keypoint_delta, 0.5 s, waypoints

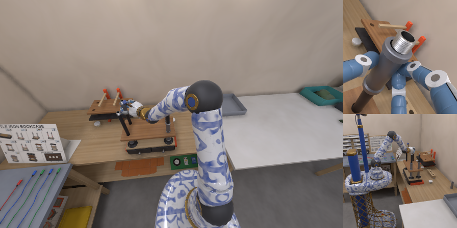R -281 481 543, -75 25 61, 63 1 77, 15, tips 0 -36 146, 5 2 147, -5 1 147. Base. Head -6 46. Camera 1608, 0 72 70, 100 0 0

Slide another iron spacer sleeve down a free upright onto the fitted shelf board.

R501597499495500494504500505t500515495i479489485m521489485 B500500500
